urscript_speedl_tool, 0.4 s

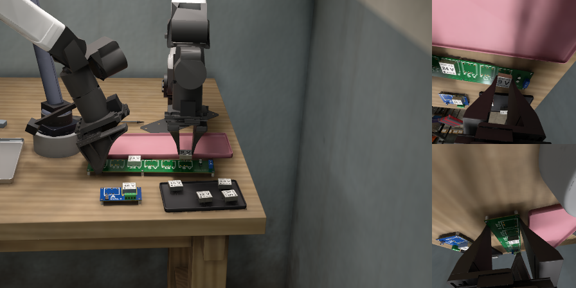R -204 621 1278, 42 91 3, -7 0 100, 54. L -33 596 1307, 2 98 -19, 100 -1 6, 24. Camera 636, 2 41 91, 100 -5 0

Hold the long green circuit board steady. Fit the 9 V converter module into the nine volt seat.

speedl(in_tool([0.000, 0.000, 0.000, 0.00, 0.00, 0.00]), a=5) # right
rq_move(106) # right
speedl(in_tool([-0.003, 0.000, 0.017, 0.00, 0.00, -0.03]), a=5) # left
rq_move(207) # left
